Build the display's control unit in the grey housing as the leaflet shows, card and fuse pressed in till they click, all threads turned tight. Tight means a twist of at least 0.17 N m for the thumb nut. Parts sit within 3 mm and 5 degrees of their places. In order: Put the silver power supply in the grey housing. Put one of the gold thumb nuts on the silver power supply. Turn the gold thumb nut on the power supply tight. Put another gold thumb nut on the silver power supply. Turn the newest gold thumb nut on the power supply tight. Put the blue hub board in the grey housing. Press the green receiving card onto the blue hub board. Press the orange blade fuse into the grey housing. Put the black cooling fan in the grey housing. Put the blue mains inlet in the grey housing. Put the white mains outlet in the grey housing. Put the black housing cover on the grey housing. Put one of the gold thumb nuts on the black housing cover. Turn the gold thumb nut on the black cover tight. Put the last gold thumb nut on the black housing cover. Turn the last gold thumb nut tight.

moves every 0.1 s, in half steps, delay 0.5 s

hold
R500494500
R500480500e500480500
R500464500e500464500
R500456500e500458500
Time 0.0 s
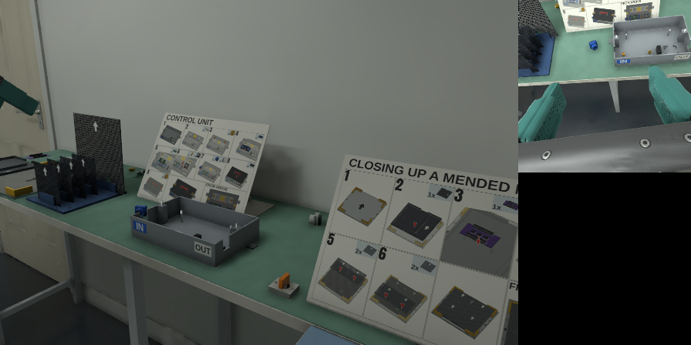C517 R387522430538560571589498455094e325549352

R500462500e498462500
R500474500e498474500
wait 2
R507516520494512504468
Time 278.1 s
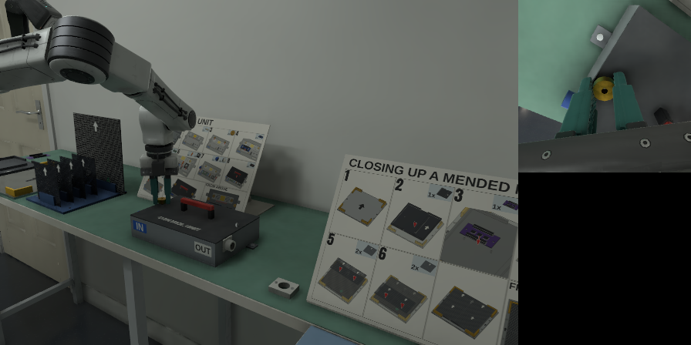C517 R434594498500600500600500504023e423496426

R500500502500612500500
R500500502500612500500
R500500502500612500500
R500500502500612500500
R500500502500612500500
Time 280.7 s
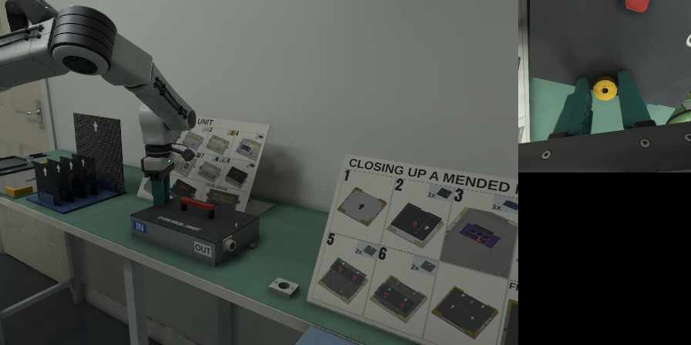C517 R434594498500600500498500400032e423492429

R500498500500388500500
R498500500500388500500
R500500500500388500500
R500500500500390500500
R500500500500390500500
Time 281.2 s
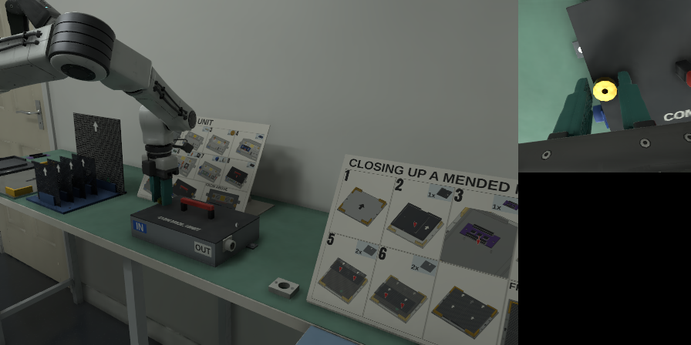C517 R434594498500600500585500448032e423495427

R498498500500388500500
R500498500500388500500
R500500500500388500500
R500500500500388500500
R500500500500388500500
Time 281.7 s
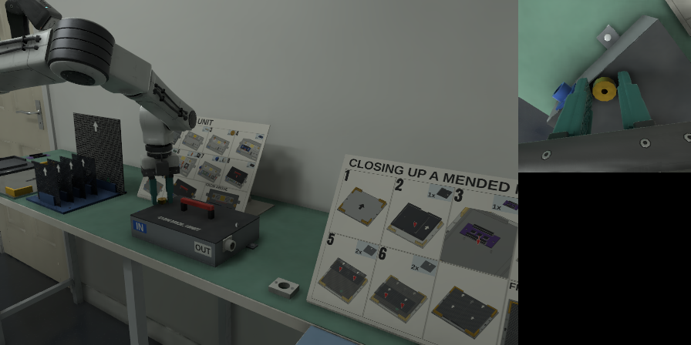C517 R434594498500600500588500548032e423497426

R500500500500396500500
R500500500500436500500
R500498500500478500500
hold
R500498500500500500469
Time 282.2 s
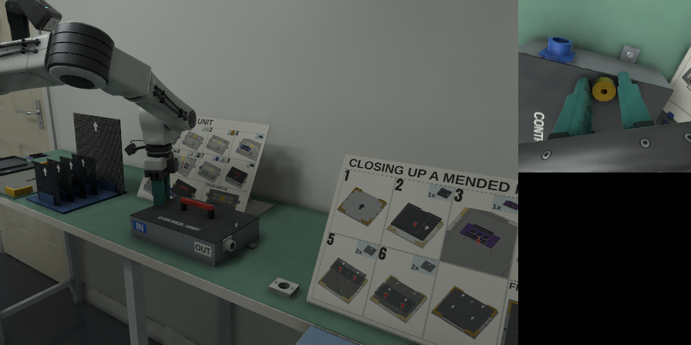C517 R434594498500600500502500600032e422499425

hold
hold
hold
hold
hold
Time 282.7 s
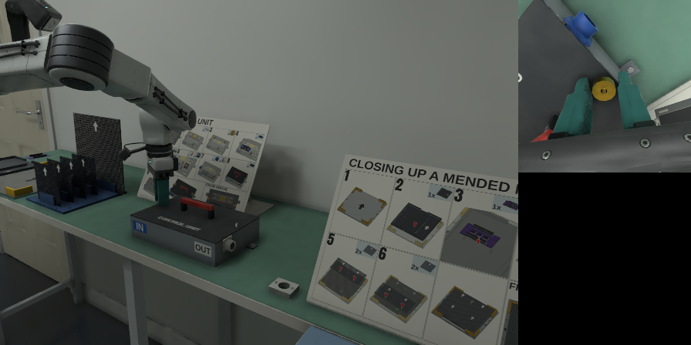C517 R434594498500600500454500589032e422499425

R498500500
hold
R498500500500508500500
R498500500500546500500
R498500500500588500500
R498500500500608500500
R498500500500612500500
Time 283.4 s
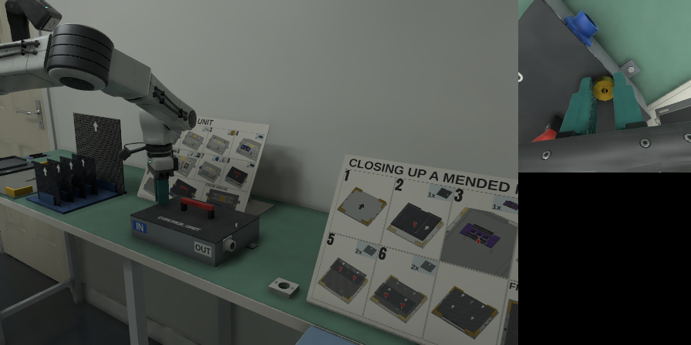C517 R435594498500600500454500589023e422499425

R498500500500612500500
R498500500500612500500
R498500500500612500500
R498500500500612500500
R498500502500612500500
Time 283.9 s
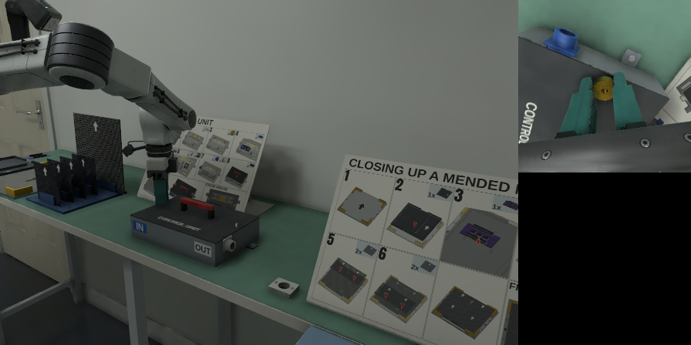C517 R435594498500600500507500600022e422499425

R498500502500612500500
R498500502500612500500
R500500502500612500500
R500500502500610500500
R500500502500610500500
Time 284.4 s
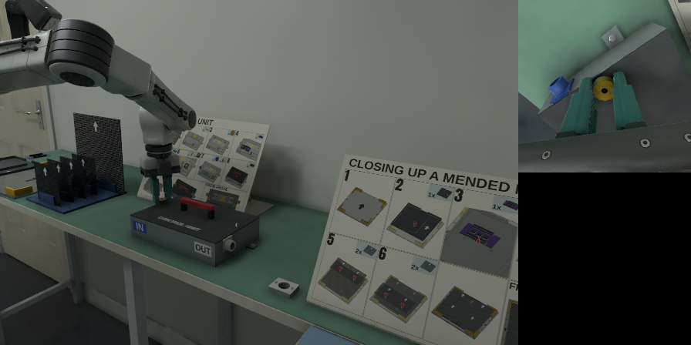C517 R434594498500600500590500544022e422497425

R500500502500612500500e500484506
R500500500500612500500
R500500500500612500500
R500500500500612500500
R500500502500612500500
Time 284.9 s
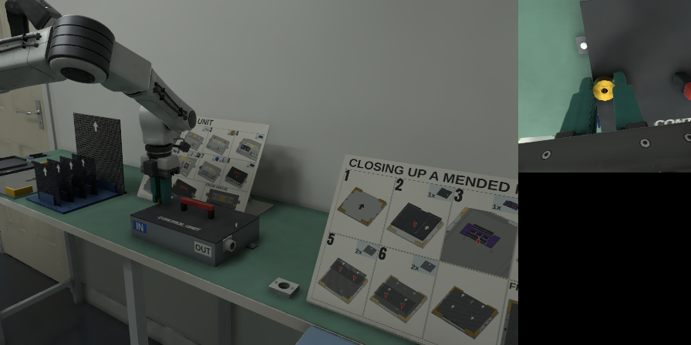C517 R434594498500600500583500444022e423496426

R500500500500612500500
R500500500500612500500
R500502500500604500500
R500500500500564500500
R500500500500524500510
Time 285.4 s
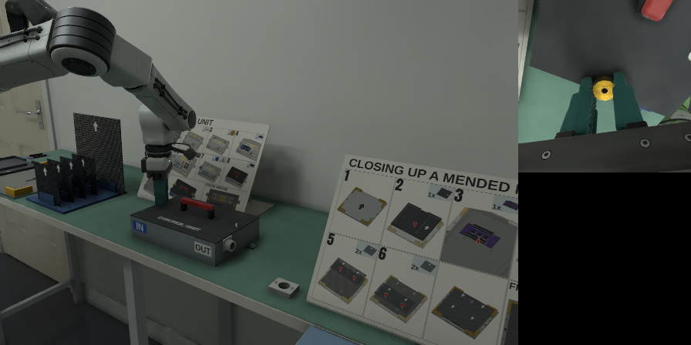C517 R434594498500600500493500400022e423492428

R500500500500504500509
hold
hold
hold
hold
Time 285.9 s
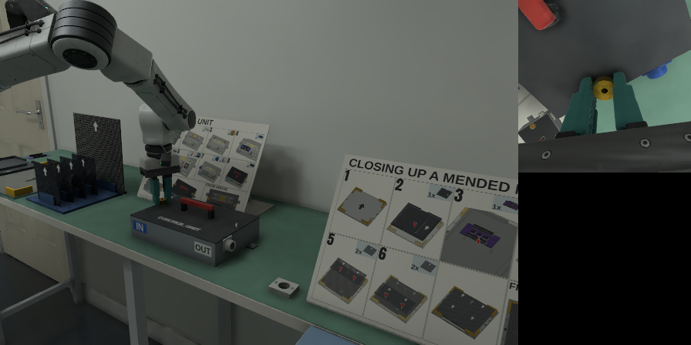C517 R434595498500600500417500444022e423490430

R500500500500492500500
R500500500500454500500
R498500500500412500500
R498500500500392500500
R500500500500388500500
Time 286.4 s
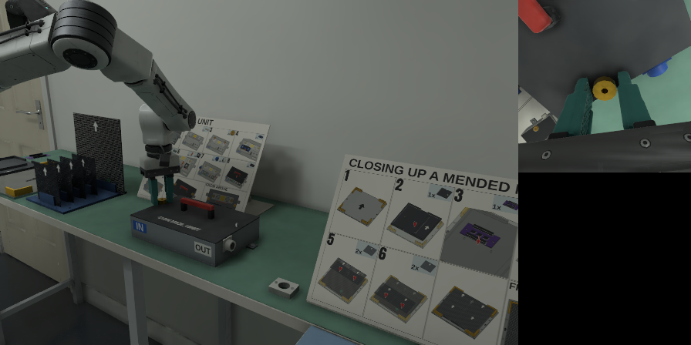C517 R434595498500600500416500445031e423490430

R500498500500388500500
R500498500500390500500
R500500500500390500500
R500500500500388500500
R500500500500388500500
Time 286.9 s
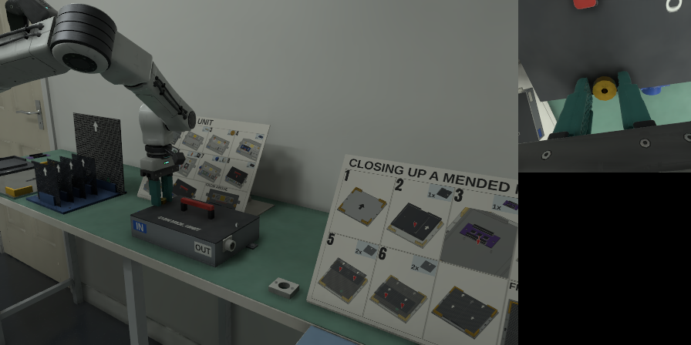C517 R434595498500600500457500410031e423492429

R500500500500388500500
R500500500502388500500
R498498500502388500500
R498498498500390500500
R500500500500390500500
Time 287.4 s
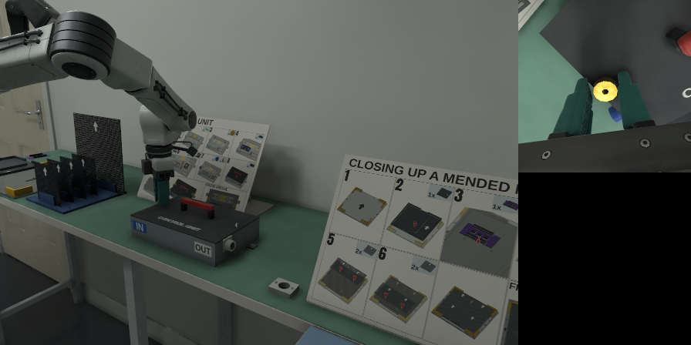C517 R434595498500600500557500418031e423495427

R500500500500388500500
R500500500500388500500
R500498500500388500500
R500500500500388500500
R498500500500388500500
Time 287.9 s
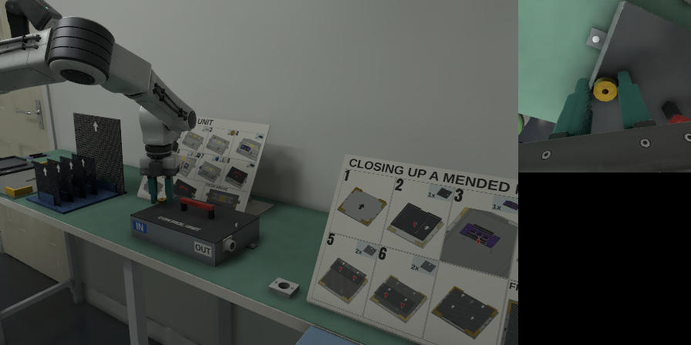C517 R434595498500600500600500508031e422497426

R500500500500388500500
R500498500500390500500
R500500500500396500500
R500500500500434500500
hold
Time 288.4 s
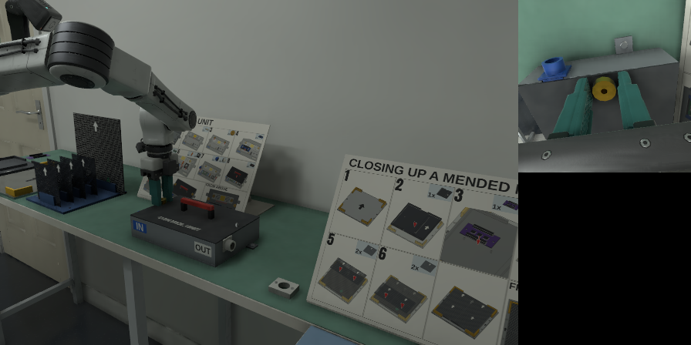C517 R434595498500600500543500590031e422499425

hold
R500498500500500500469
hold
hold
hold
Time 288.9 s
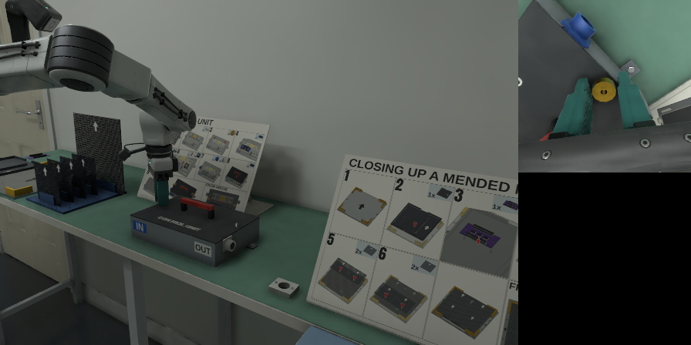C517 R434595498500600500455500589031e422500425

hold
hold
hold
hold
hold
hold
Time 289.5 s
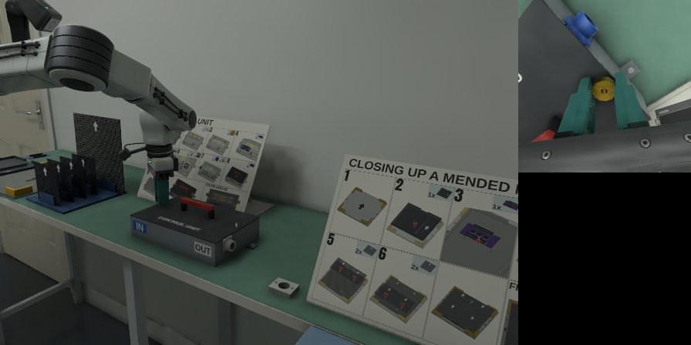C517 R435595498500600500454500589024e422500425

R498500500500546500500
R498500500500594500500
R498500500500610500500
R498500500500612500500
R498500500500612500500
R498500500500612500500
R498500500500612500500
R498500500500610500500
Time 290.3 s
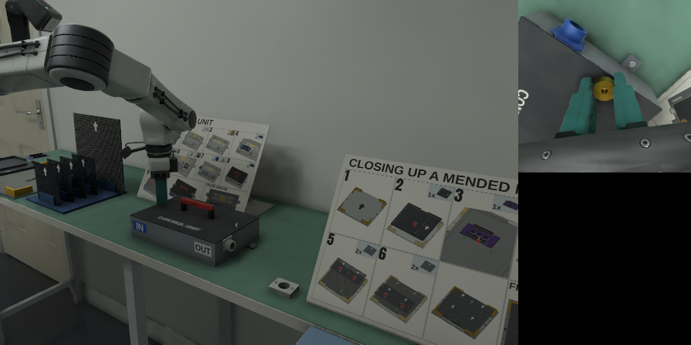C517 R435595498500600500487500599023e422499425

R498500502500610500500
R498500502500612500500
R498500502500612500500
R500500502500612500500
R500500500500612500500
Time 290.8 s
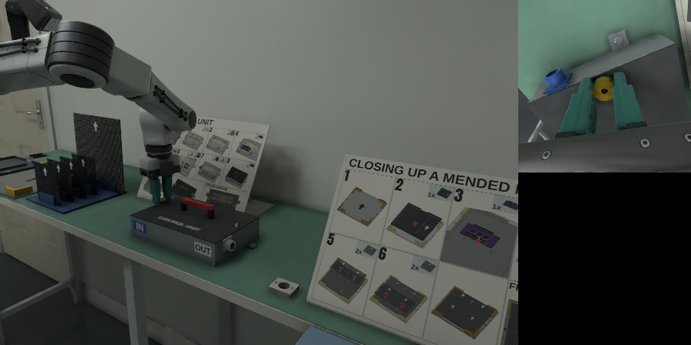C517 R435595498500600500579500561023e422498425

R500500500500612500500
R500500500500612500500
R500500502500612500500
R500500502500610500500
R500500500500610500500
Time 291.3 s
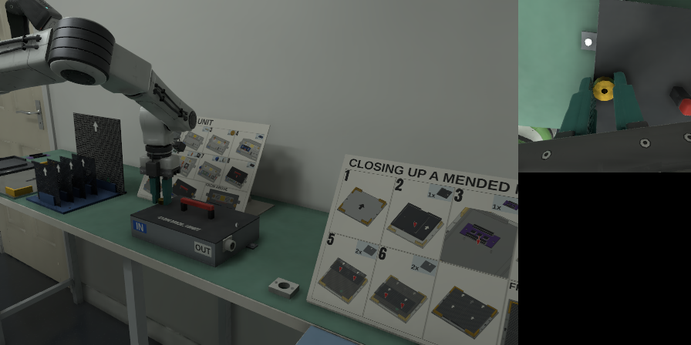C517 R434595498500600500593500462023e423497426

R500500500500612500500
R500500500498612500500
R500500500498612500500
R500500500500604500500
R500500500500566500500
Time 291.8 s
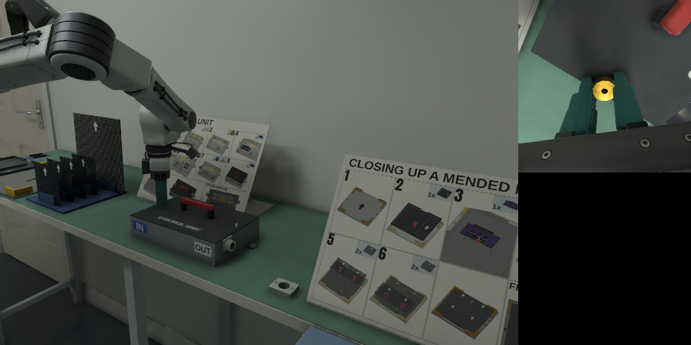C517 R434595498500600500514500401023e423495427

R500500500500524500510
R500500500500504500509
hold
hold
R498500500500492500500
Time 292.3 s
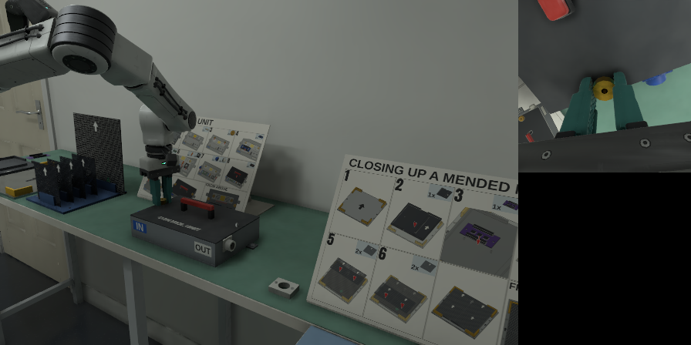C517 R434595498500600500423500437023e423492429

R498500500500452500500
R500500500500412500500
R500500500500392500500
R500498500500388500500
R500498500500388500500
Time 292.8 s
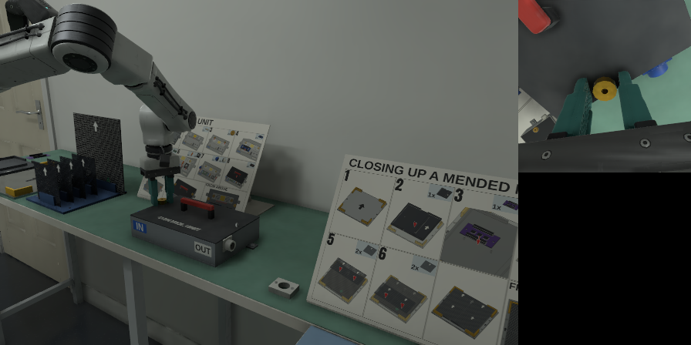C517 R434595498500600500416500446033e423491429

R500500500500390500500
R500500500500390500500
R500498500502388500500
R500498500502388500500
R500500500500388500500
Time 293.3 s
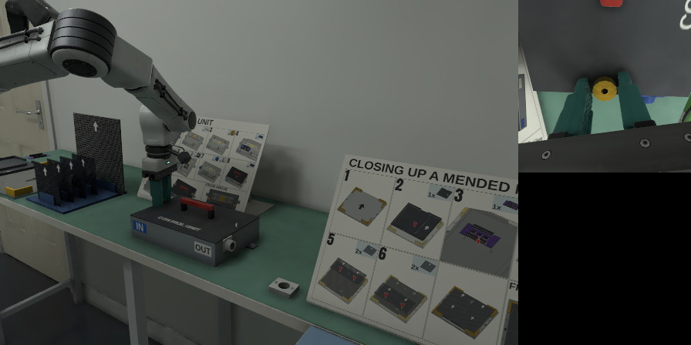C517 R434595498500600500477500403032e423494428

R500500500500388500500
R500500500500388500500
R500500498500390500500
R498500500500390500500
R498498500500388500500
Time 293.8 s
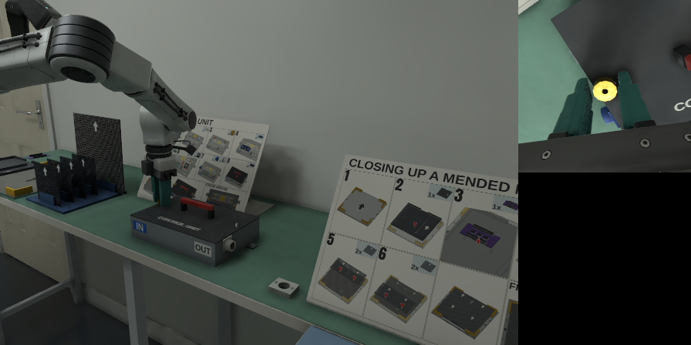C517 R434595498500600500573500431032e423496426

R500498500500388500500
R500500500500388500500
R500500500500388500500
R500500500500388500500
R500500500500388500500
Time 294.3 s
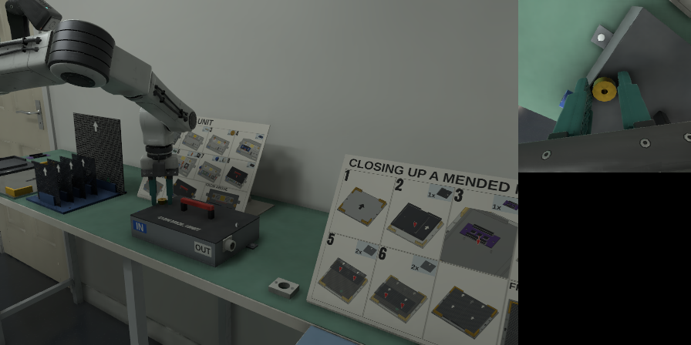C517 R434595498500600500596500528032e423498426

R500500500500390500500
R500498500500398500500
R500498500500434500500
hold
hold
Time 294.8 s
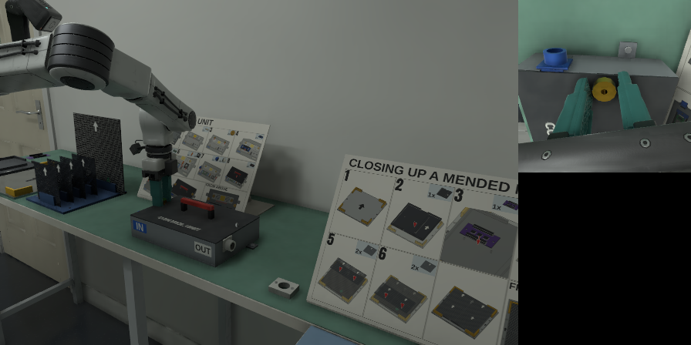C517 R434595498500600500523500597032e422499425

R498500500500500500469
hold
hold
hold
hold
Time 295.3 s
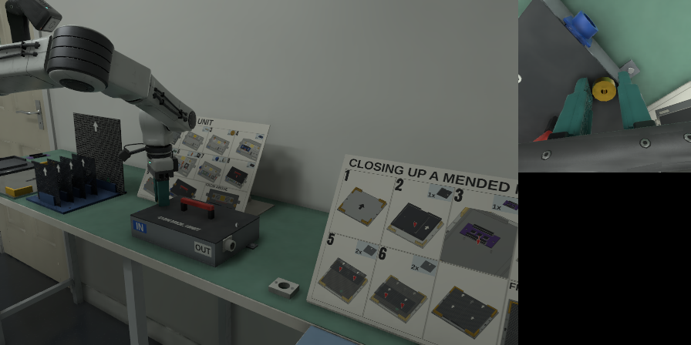C517 R434595498500600500454500589032e422500425

hold
R500498500500508500500
R500498500500548500500
R500500500500588500500
R500500502500606500500
R500500500500610500500
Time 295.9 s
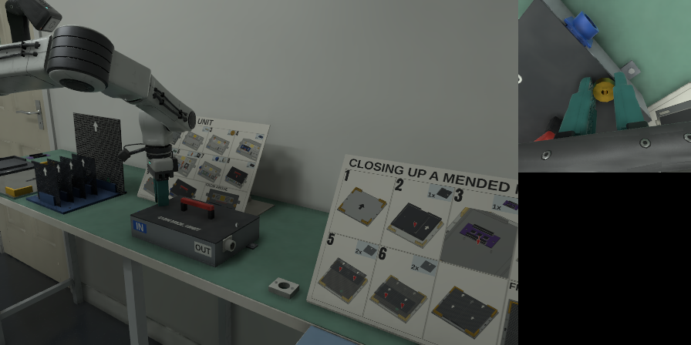C517 R434595498500600500454500589023e422500425

R500500500500612500500
R500500500500612500500
R500500500500612500500
R500500500500612500500
R500500500500612500500e500486502
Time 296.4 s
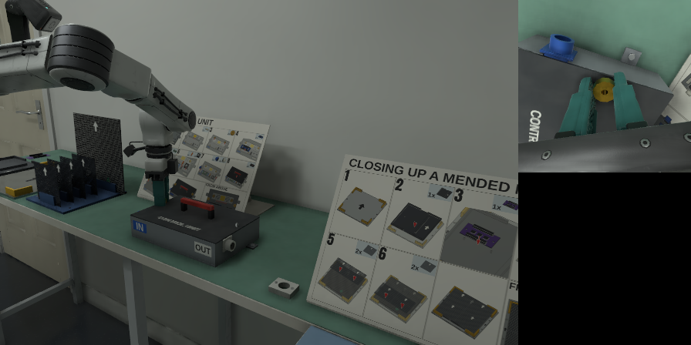C517 R434595498500600500517500599023e422499425

R500500500500612500500
R500500500500612500500
R500500500500612500500
R498500500500612500500
R498500500500612500500
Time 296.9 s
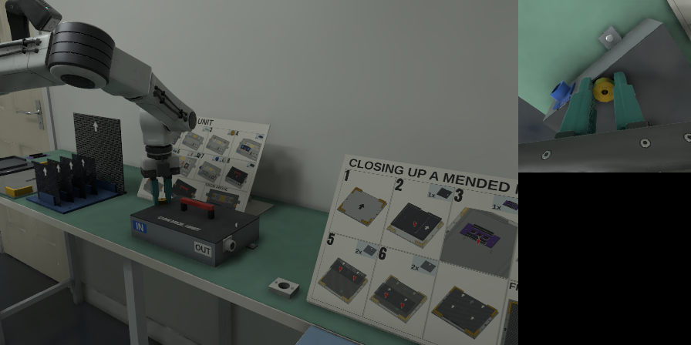C517 R434595498500600500594500534023e423498426

R498500500500610500500
R498500500500610500500
R498500500500612500500
R498500500500612500500
R498500500500612500500
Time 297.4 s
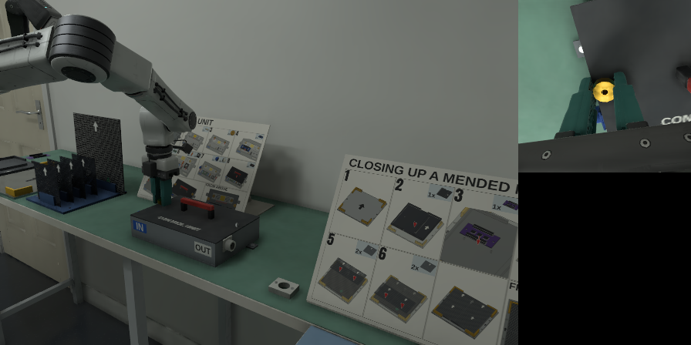C517 R435595498500600500576500435023e423496427

R498500500500612500500
R498500500500612500500
R498500500500604500500
R498500502500564500500
R498500502500522500510
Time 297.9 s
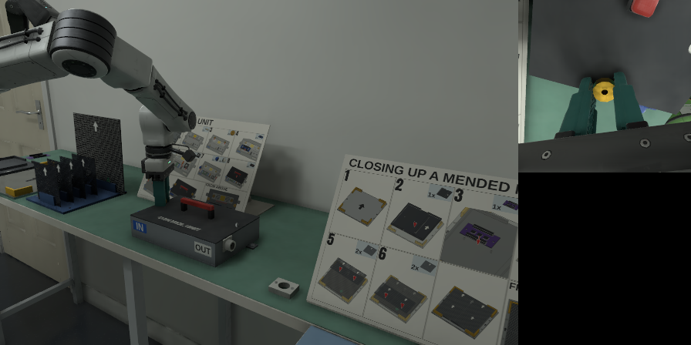C517 R435595498500600500482500402023e423493428

R498500502500504500508
hold
hold
hold
hold
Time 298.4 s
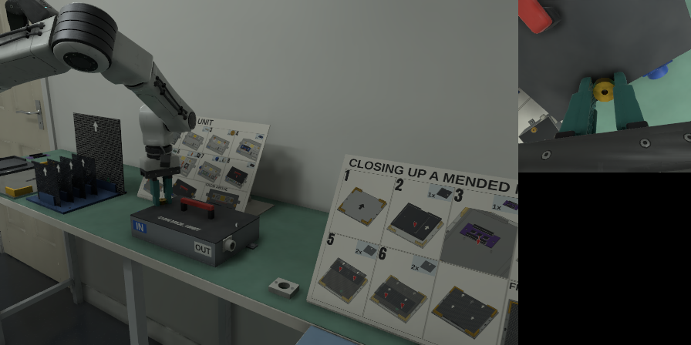C517 R435595498500600500417500445023e423491430

hold
hold
hold
hold
hold
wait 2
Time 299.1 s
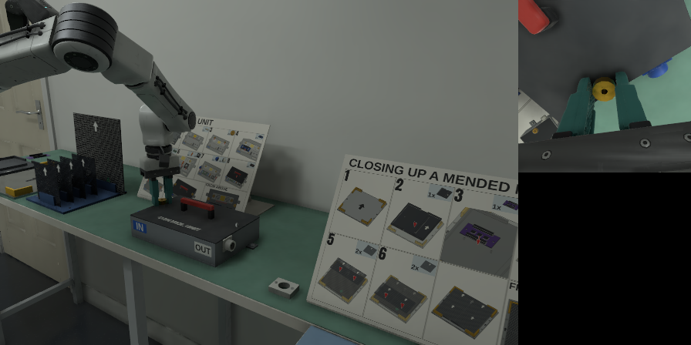C517 R434595498500600500416500446031e423491430

hold
R502500498
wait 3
R498498500500456500500
R498496500500412500500
R500496500500396500500
R500498500500396500500
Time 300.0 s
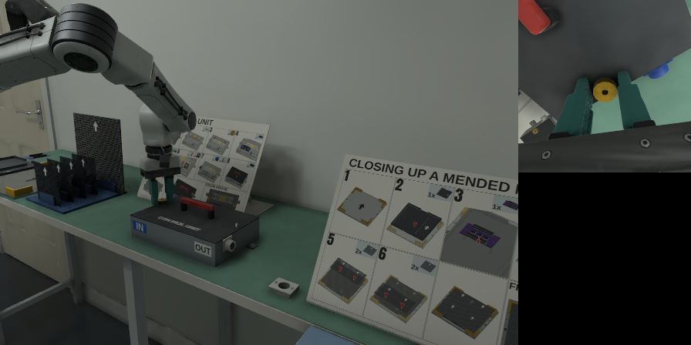C517 R435595498500600500416500445031e423491430

R500500500500396500500
R500500500500396500500
R500500500500396500500
R500500500500396500500
R500498500500396500500
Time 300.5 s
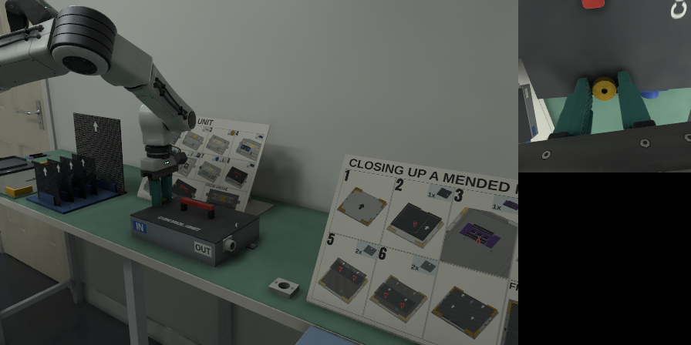C517 R434595498500600500463500407031e423492429

R500498500500396500500
R500500500500394500500
R500500500500394500500
R498500500500396500500
R498500500500396500500
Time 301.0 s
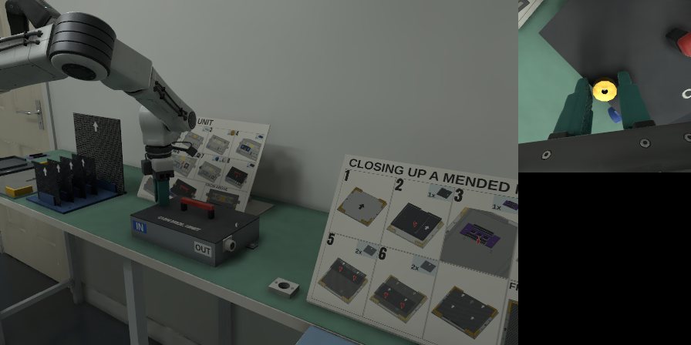C517 R434595498500600500556500417031e423495427

R500500500500396500500
R500498500500402500500
R500498500500440500500
R500500500500478500500
R500500500
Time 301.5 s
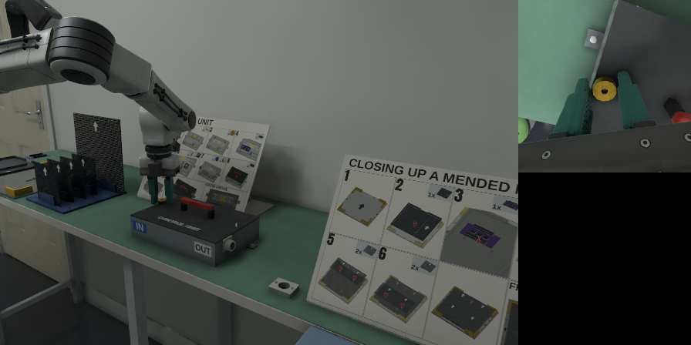C517 R434595498500600500600500501031e423497426

R500500500500500500469
hold
hold
hold
hold
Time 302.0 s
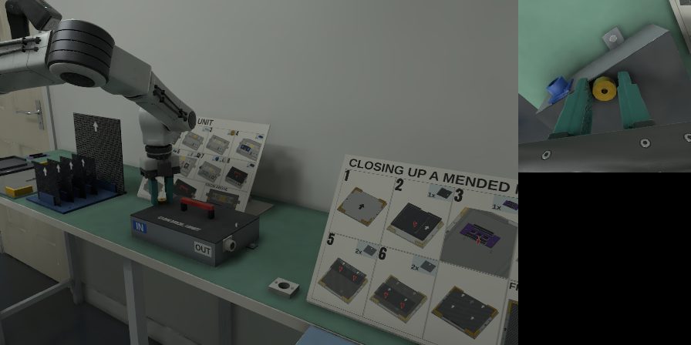C517 R435595498500600500583500555031e422498426

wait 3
R500498500500524500500
R500498500500548500500
R500498500500556500500
R500498500500556500500
R500498500500554500500
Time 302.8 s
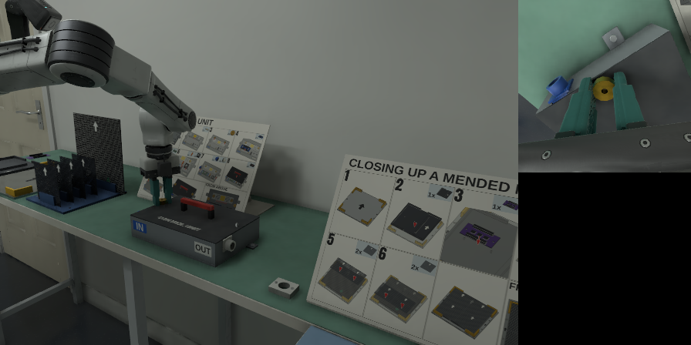C517 R435595498500600500584500555023e423498426

R500498500500554500500
R500498500500556500500
R500498500500556500500
R500498500500556500500
R500498500500556500500
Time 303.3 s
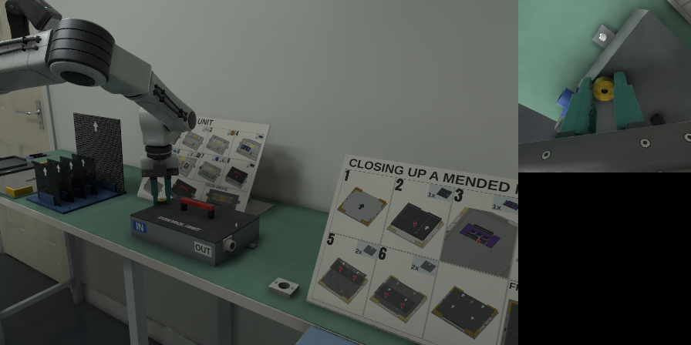C517 R434595498500600500598500519023e423497426

R500498500500554500500
R500498500500554500500
R500498500500556500500
R500498500502556500500
R500498500502556500500
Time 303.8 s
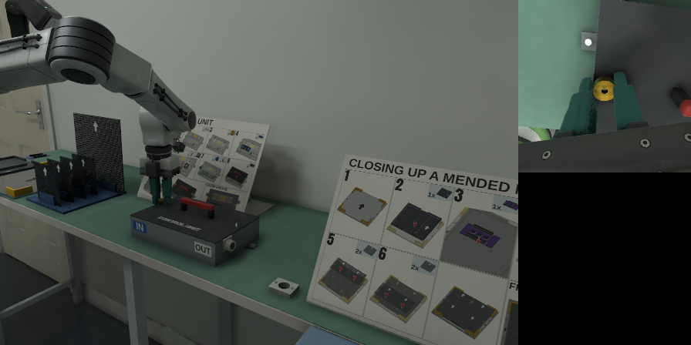C517 R434595498500600500595500468023e423496426

R500498500500556500500
R500498500500554500500
R500498500500554500500
R500498500500556500500
R500498500500556500500
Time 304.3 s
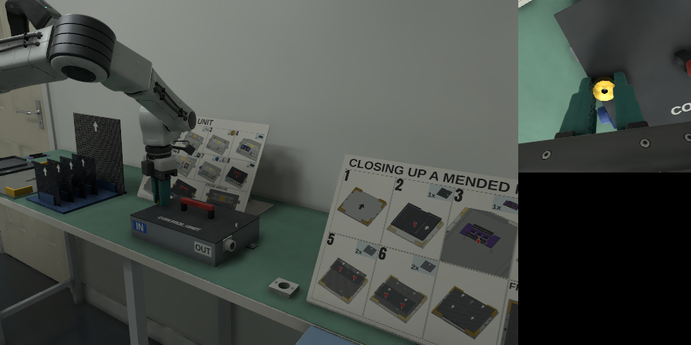C517 R434595498500600500566500425023e423495427

R500498500500556500500
R500498500500552500500
R500498500500540500500
R500500500500488500500
hold
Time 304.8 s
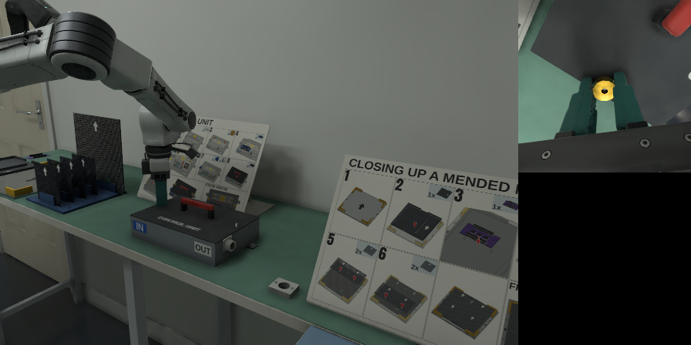C517 R434595498500600500520500402023e423494427

hold
hold
hold
R498500500500508500500
R498500500500516500500
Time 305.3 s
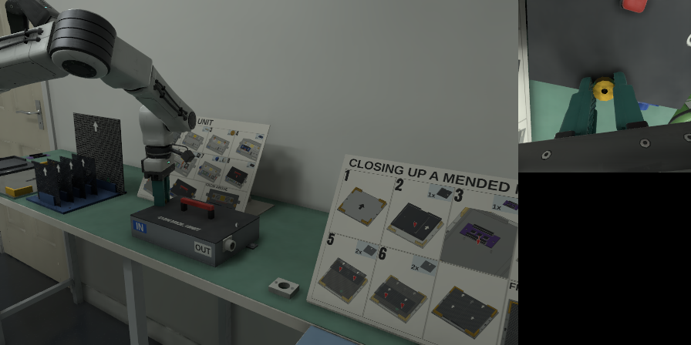C517 R434595498500600500491500400023e423494428

R498500500500514500500
R498500500500508500500
hold
hold
R498500500500502500510
R498500500500502500509
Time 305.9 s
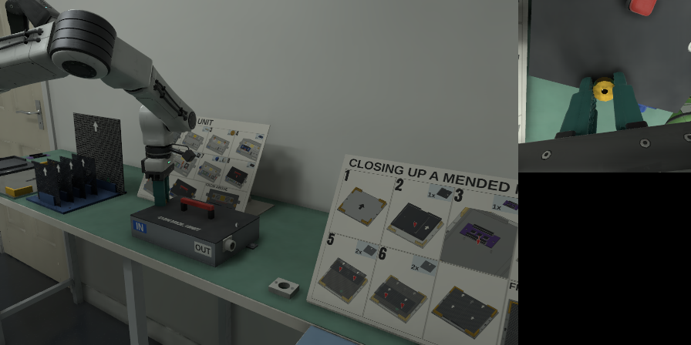C517 R434595498500600500490500401022e423494428

hold
hold
R500498500
R500490500
R500482500
R500474500
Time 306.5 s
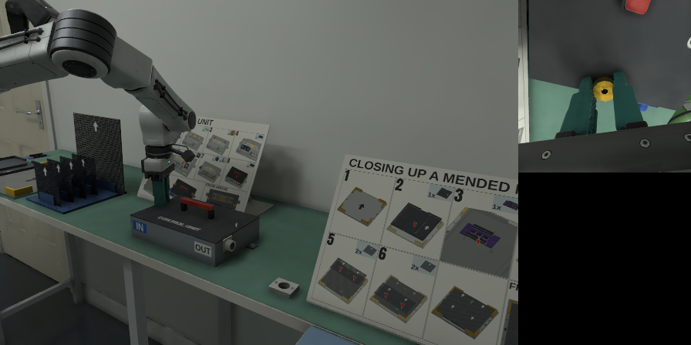C517 R434595498500600500487500401024e423494428

R500466500
R502466500
R500474498
R500486500
hold
